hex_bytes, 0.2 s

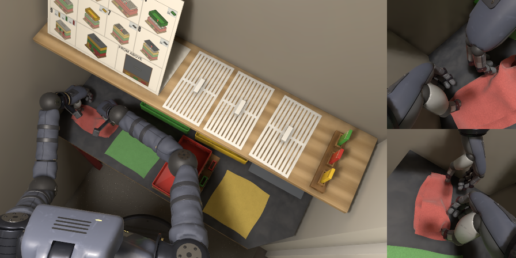R -320 1353 540, 0 100 0, -71 0 71, 35, tips 15 22 125, 21 72 125, 4 72 125, -12 72 122, -28 74 109. L -422 1353 606, 0 100 -1, -51 -1 -86, 34, tips 15 -22 124, 21 -72 126, 4 -71 125, -13 -72 122, -28 -74 109. Base. Camera 2115, 2 94 35, 100 -3 0

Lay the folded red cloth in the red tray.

8078078848057FF745A2B8008008008008008008008008008008008008008008008107E1875800800800A21800800800800800800800800800800800800800800800800800800
